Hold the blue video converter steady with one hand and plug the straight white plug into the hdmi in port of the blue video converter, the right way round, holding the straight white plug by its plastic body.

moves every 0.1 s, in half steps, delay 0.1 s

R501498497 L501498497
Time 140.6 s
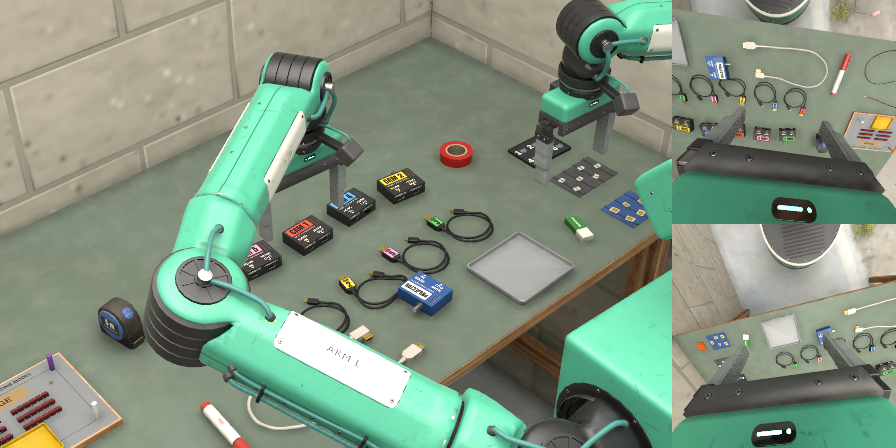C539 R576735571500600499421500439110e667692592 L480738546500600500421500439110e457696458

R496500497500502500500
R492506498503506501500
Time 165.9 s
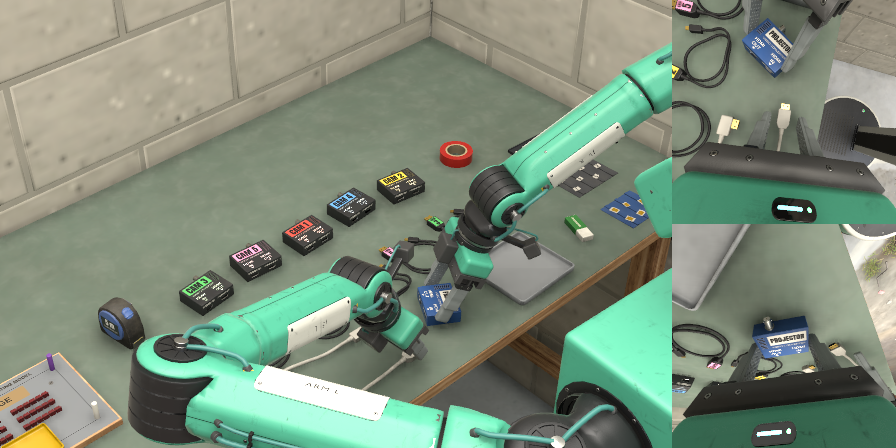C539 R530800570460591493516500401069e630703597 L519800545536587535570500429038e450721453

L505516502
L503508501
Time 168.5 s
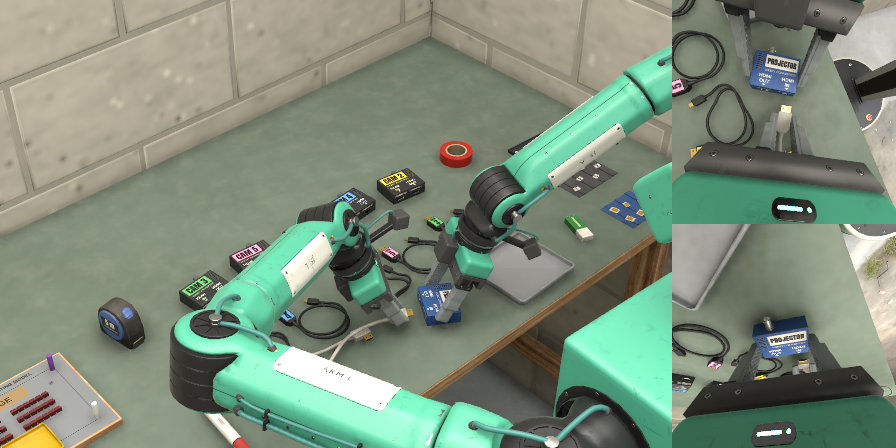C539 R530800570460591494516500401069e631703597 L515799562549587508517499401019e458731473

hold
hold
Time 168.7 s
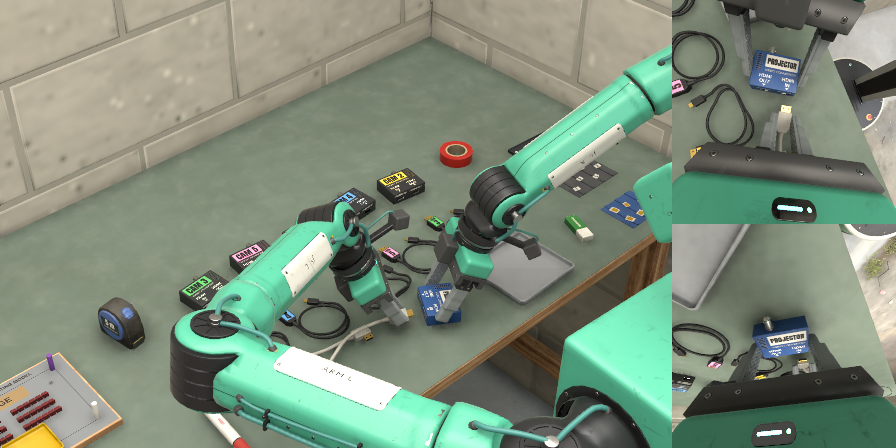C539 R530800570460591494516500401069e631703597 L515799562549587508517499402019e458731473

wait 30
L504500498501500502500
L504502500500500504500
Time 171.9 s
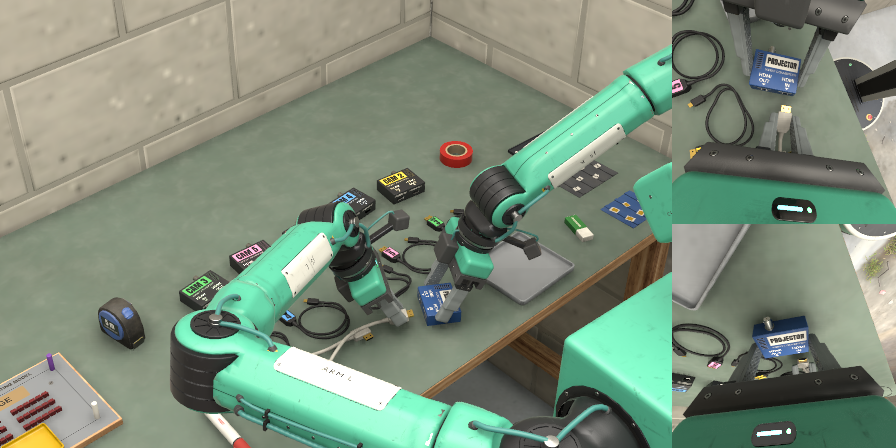C539 R530800570460591494516500401069e631703597 L515799562549587508517499402019e458731473

L508504502500502509500
L512506505499502512500
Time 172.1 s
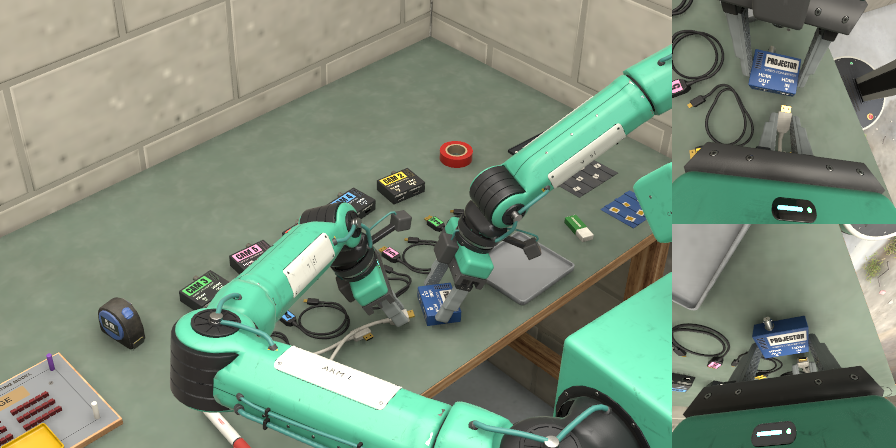C539 R530800570460591494516501401069e631703597 L516800562547588508517500402019e458730473

L512508505499500512500
L512508505499500512500
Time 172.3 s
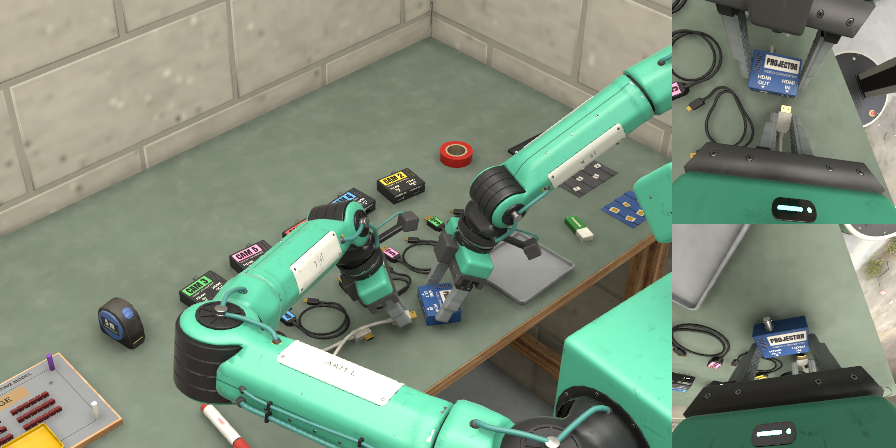C539 R530800570460591494516500401069e631703597 L517801563542590507517500401019e460728476

L513504502
L512500501499500503500
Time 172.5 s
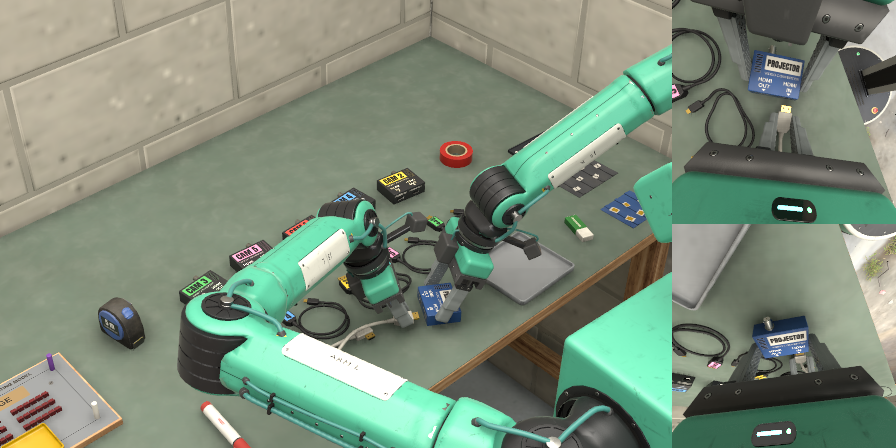C539 R530800570460591494516500401069e631703597 L518801563539592507517500401019e461727478

L507500501
hold
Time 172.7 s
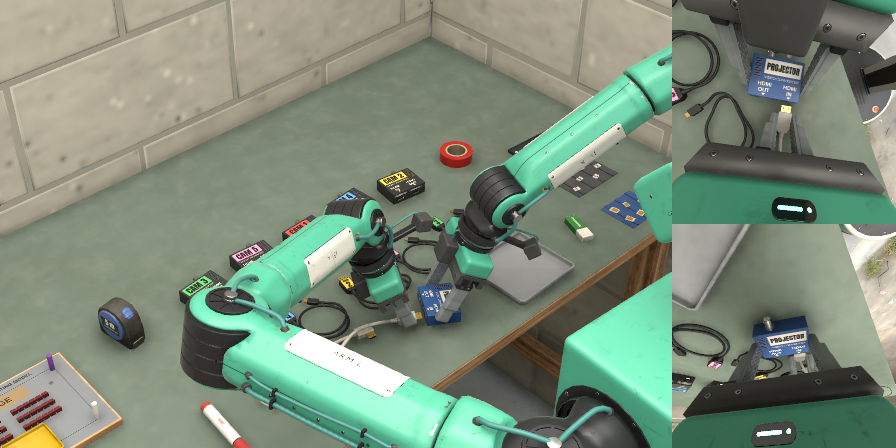C539 R530800570460591494516500401069e631703597 L519802564538592507517500401019e461727479

hold
hold
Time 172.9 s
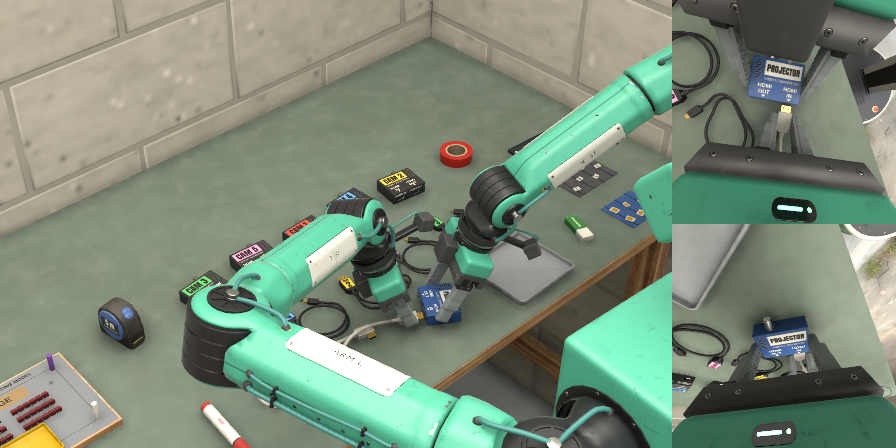C539 R530800570460591494516500401069e631703597 L519802564538592507517500401019e461727479

hold
L504498498501500502500
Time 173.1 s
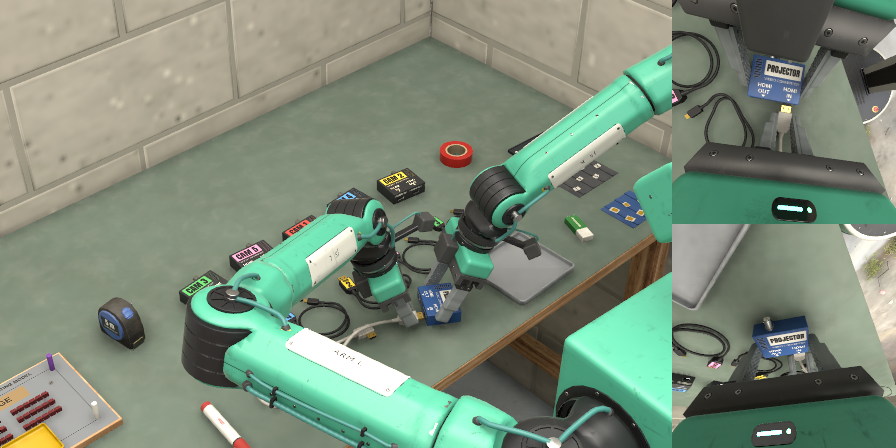C539 R530800570460591494516500401069e631703597 L519802564538592507517500401019e461727479

L506498499500500504500
hold
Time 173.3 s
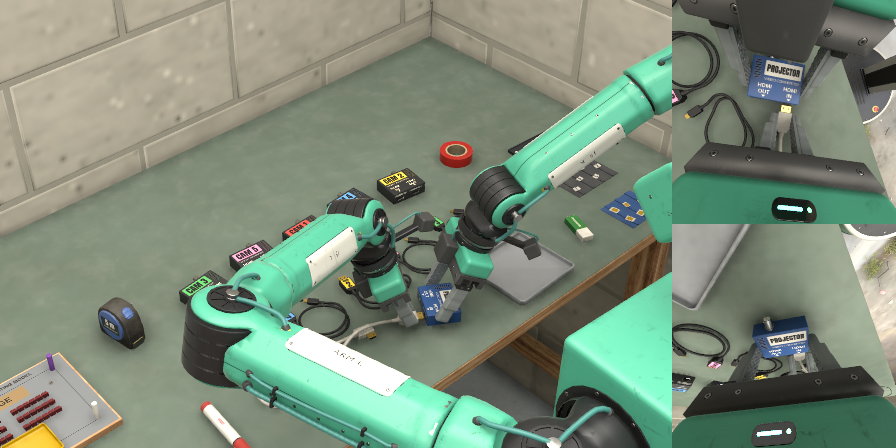C539 R530800570460591494516500401069e631703597 L520802564537593507517500401019e461727479

L506500499
L506500499
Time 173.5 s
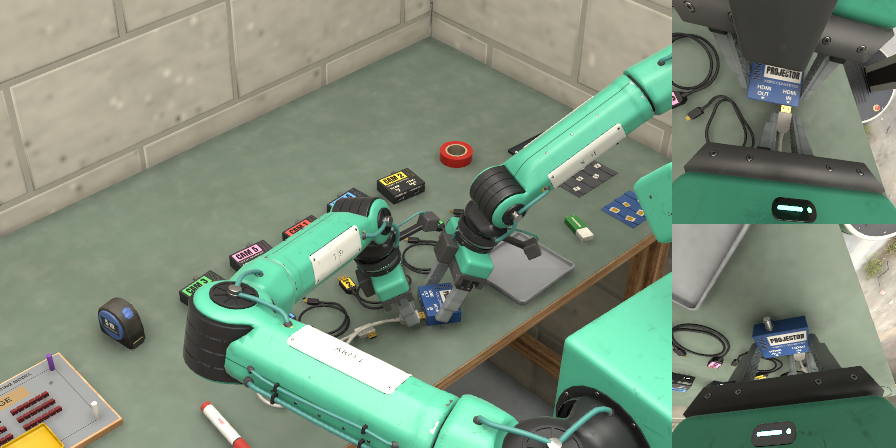C539 R530800570459591494516500401069e631703597 L520802564536593507517500401019e462726480

L509500500
L512500501
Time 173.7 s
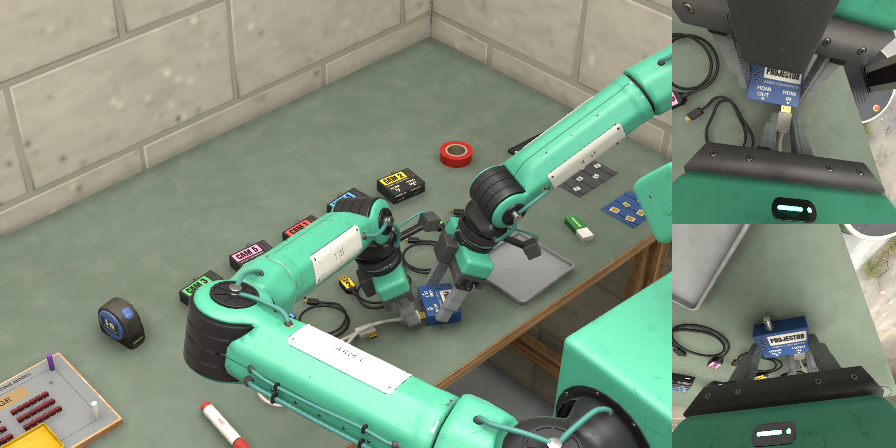C539 R530800570460591494516500401069e631703597 L520802564536593507517500401019e462726480

L513500500
hold
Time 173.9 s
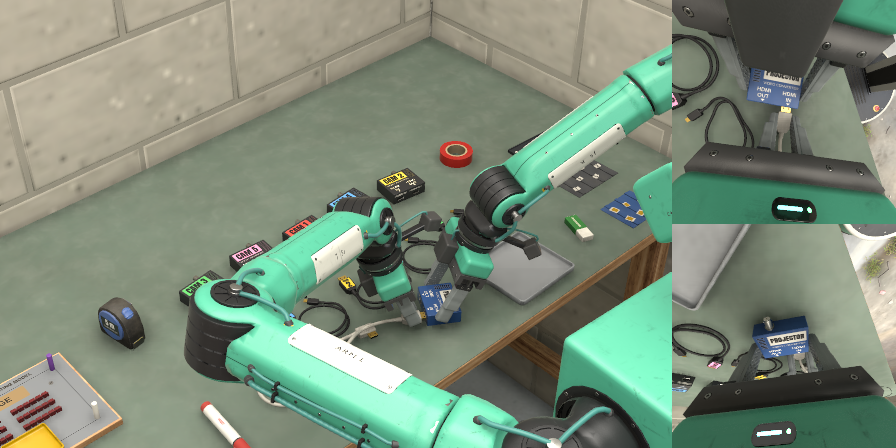C539 R530800570460591494516500401069e631703597 L521802564535593507517500401019e462726480

hold
hold
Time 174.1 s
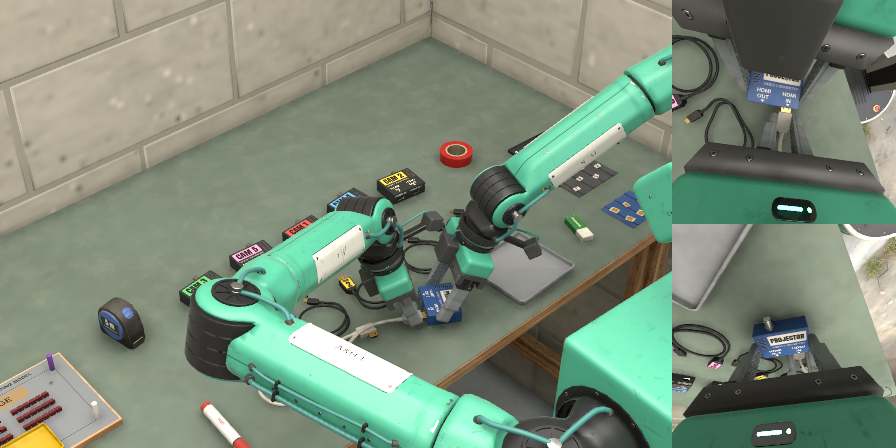C539 R531800570460591494516500401069e631703597 L521802564535593507517501401019e462726481

R496500497501502502500 L513500500500502496500
L518500500
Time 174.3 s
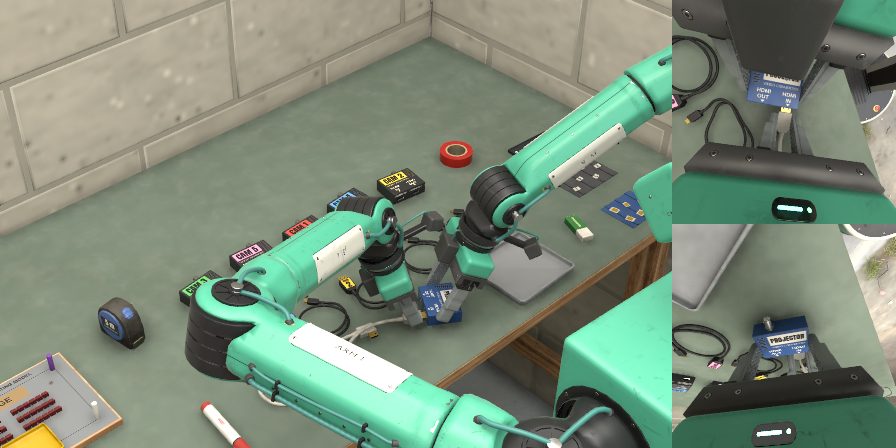C539 R531800570460591494516500401069e631703597 L521802564535593506517500401019e462726481

R494500497500502504500 L521498500502500495500
R492500498 L523498501
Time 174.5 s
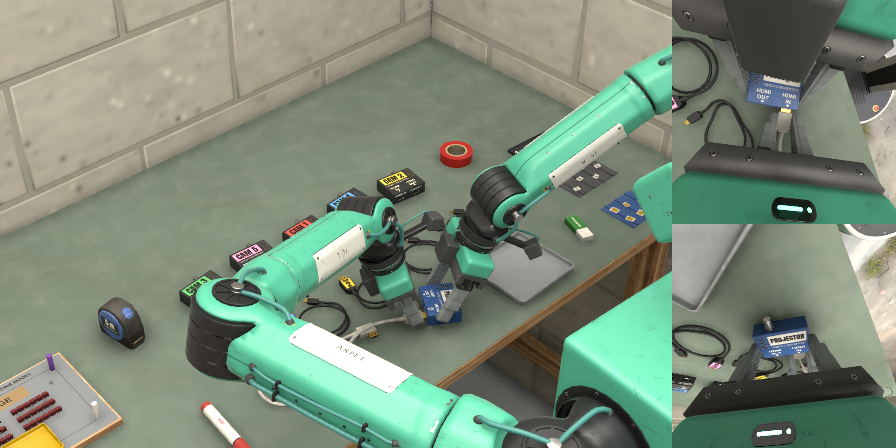C539 R531800570460591494515500401069e631703597 L522802564536593506517500401019e463726481

R489500497 L523498501
R489500497500502504500 L522498502502502495500
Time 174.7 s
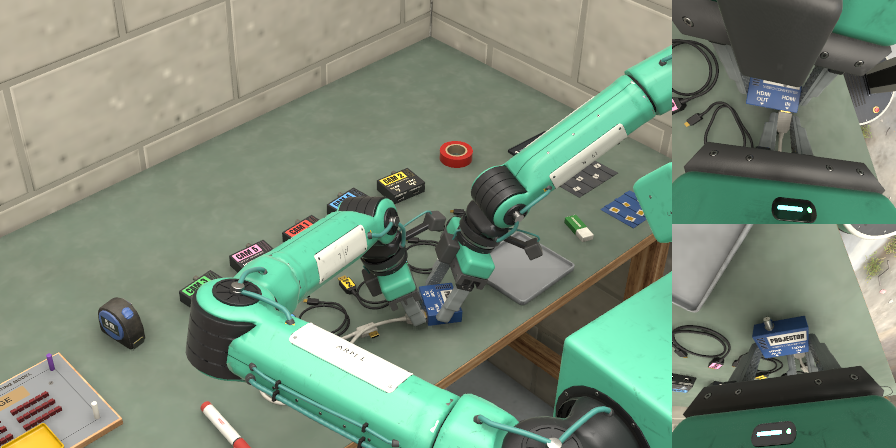C539 R531800570459591494515500401069e631703597 L523802564536593507517501401019e463726481

hold
hold
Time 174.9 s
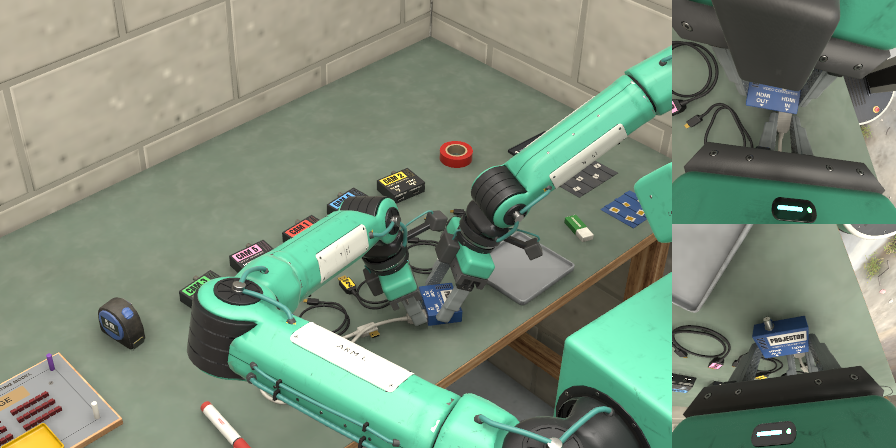C539 R531800570459591494515500401069e631703597 L523802564536593507517501401019e463726481

L519498501501502497500
R487500498 L521498500500502500500
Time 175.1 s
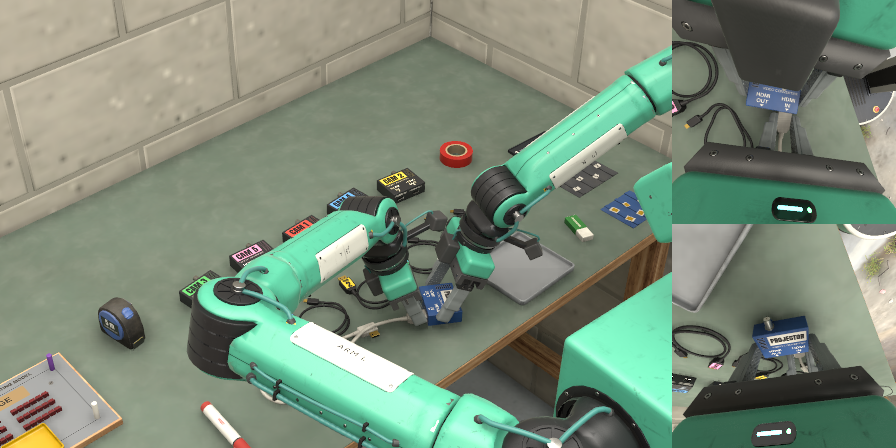C539 R531800570459591494515500401069e631703597 L523802564535594506516500401019e463726482

hold
R487500498501502506500
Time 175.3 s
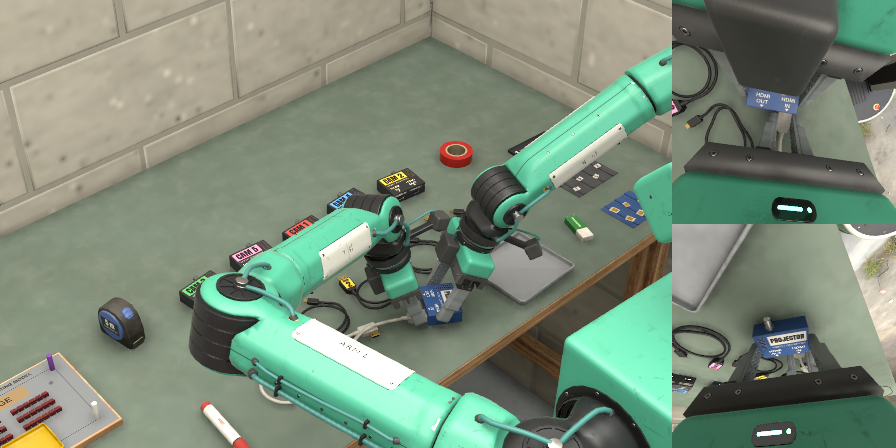C539 R531800570459591494515500401069e631703597 L523801564533594506516500401019e464725482

hold
hold
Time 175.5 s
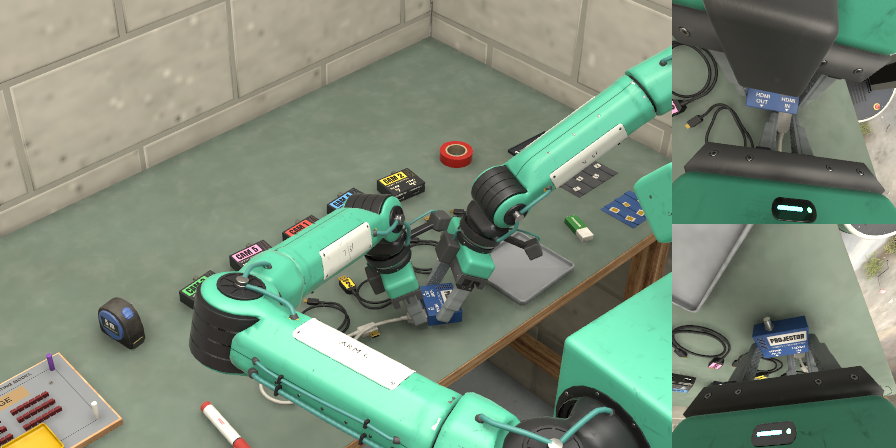C539 R531800570459591494515500401069e631703597 L523801564533594506516500401019e464725482

R489500497502502504500 L513500500
R494500497501500502500 L508500498502502495500
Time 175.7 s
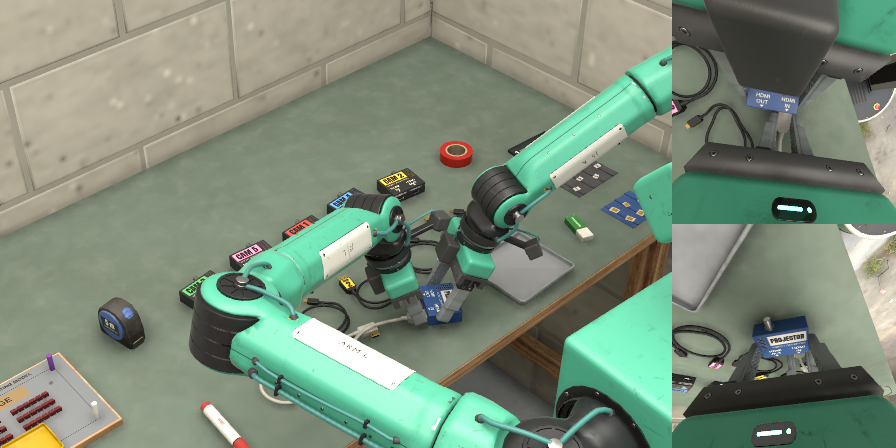C539 R531800570459591494515500401069e631703597 L523801564533594506516500401019e464725482

R496500497500500500500 L504500498501502497500
R499500498500500500500 L499500498500500500500
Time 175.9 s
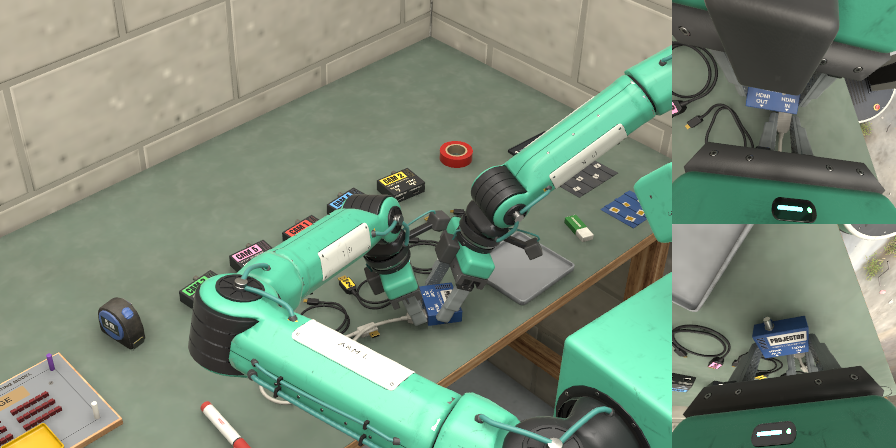C539 R531800570460591494516500401069e631703597 L523802564534594506516500401019e463725482

R499500498502498499500 L496500497
R501500497 L494500497501500502500
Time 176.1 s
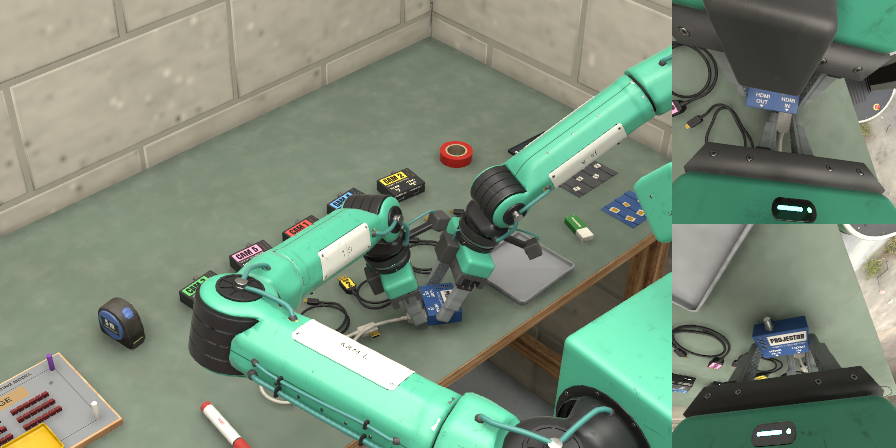C539 R531800570460591494516500401069e631703597 L523802564534594506516500401019e463725482

hold
hold
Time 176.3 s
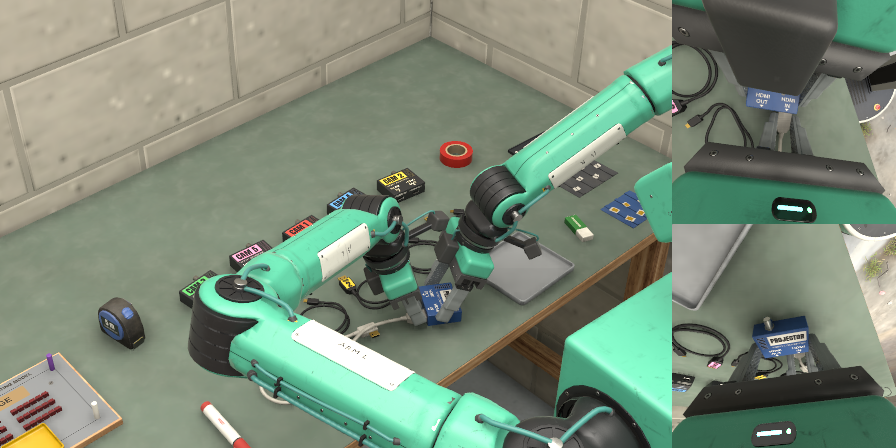C539 R530800570460591494516501401069e631703597 L523801564534594506516501401019e463725482

hold
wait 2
R502502499 L498500496498500501517
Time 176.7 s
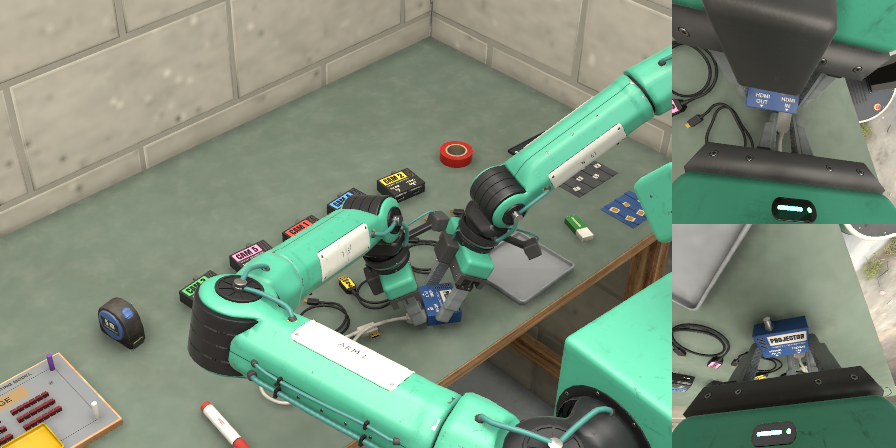C539 R530800570460591494516501401069e631703597 L523801564534594506516501401019e463725482

L501500497
L502498499500502500500
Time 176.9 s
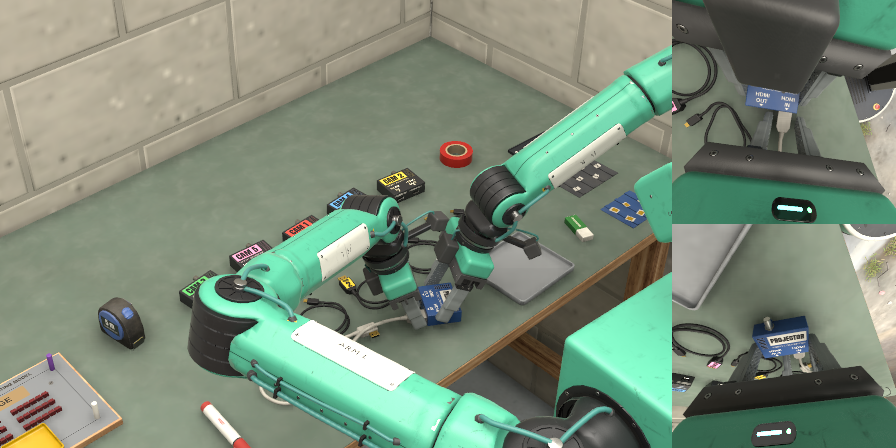C539 R530800570460591494517500401069e631703597 L522802564534594506516500401036e463725482

R501502497502502499516 L502496499
L499486498
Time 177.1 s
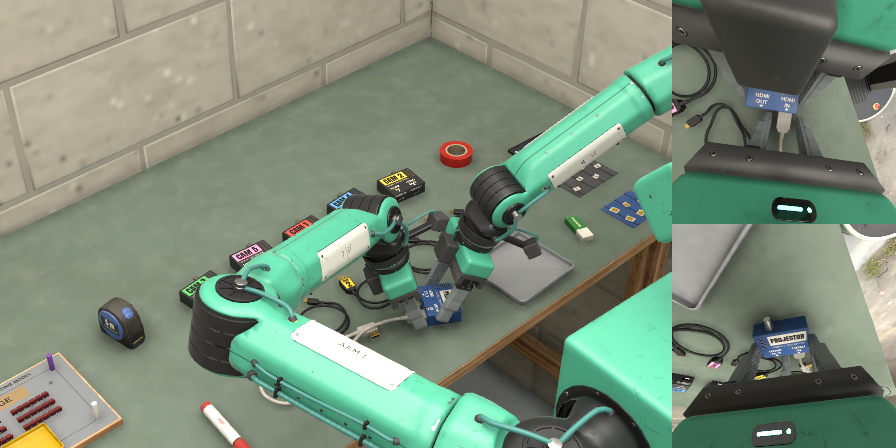C539 R530800570460591494516500401069e631704597 L523802564534594506515500401036e463725482

R499500498 L494472497
L488450495
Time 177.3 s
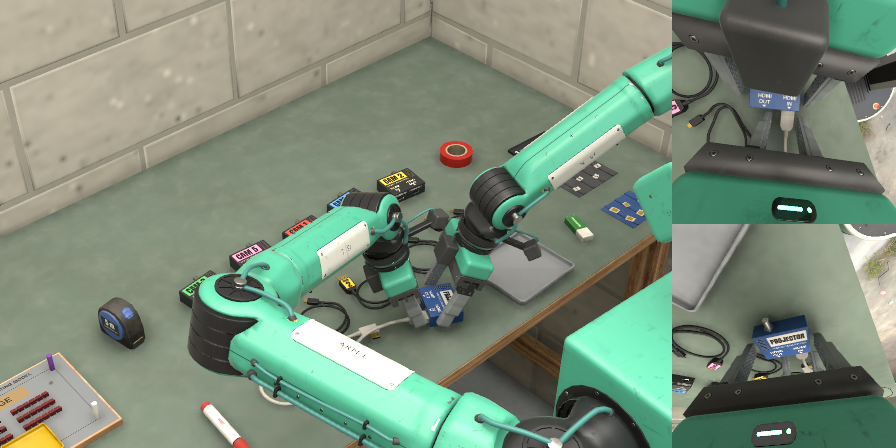C539 R530801570460591494516501401085e630703597 L522799564534594506515500401036e463724481

R501494497 L486430496e496464488
R505486497 L486418496e498456488
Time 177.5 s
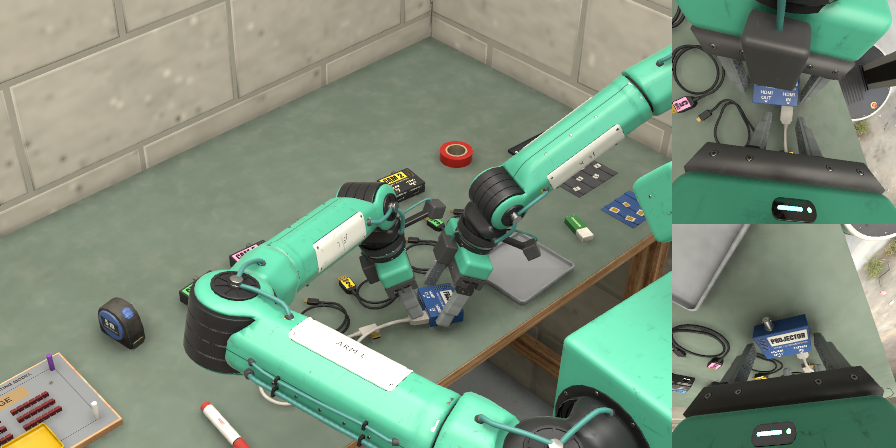C539 R530801570460591494516501401085e630703597 L521794564534594506515500401036e462722480

R511472499 L486420494
R514450501 L488440495
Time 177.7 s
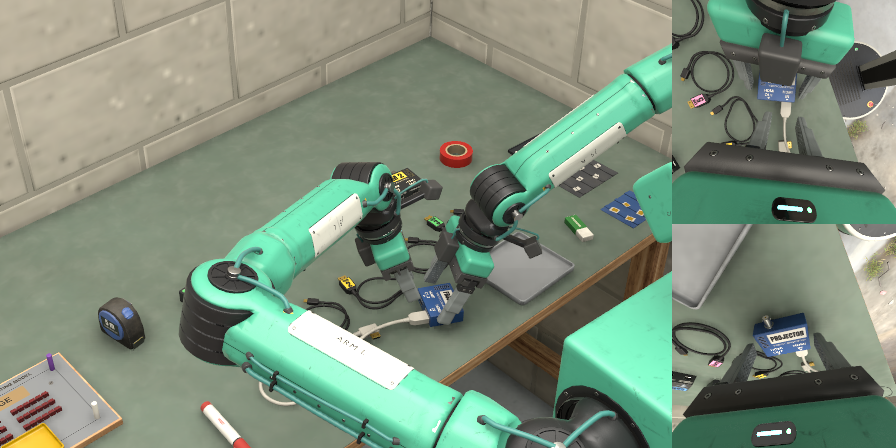C539 R531799570460591494516501401085e631703596 L519784564534594506515501401036e462717478

R518432500e534470496 L495462498
R520422499e539466493 L497482499
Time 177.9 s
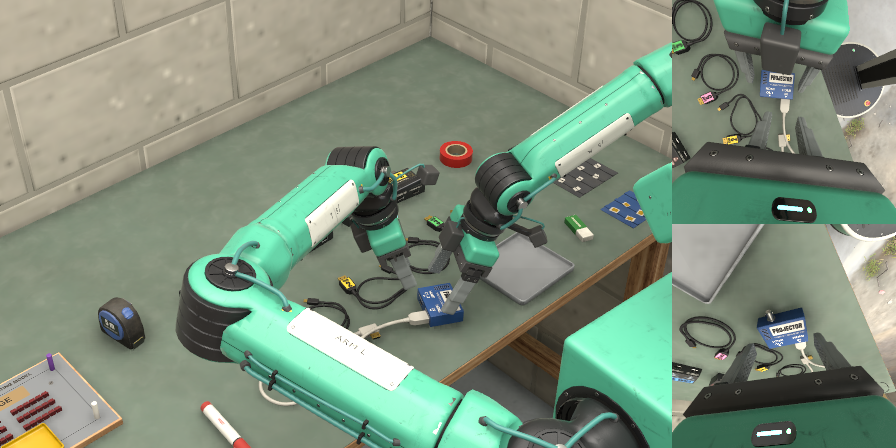C539 R533791570460591495516501401085e636698596 L518778564534594506515500401036e462713477

R519422501e539470493
R515442499e528480494 L501500497
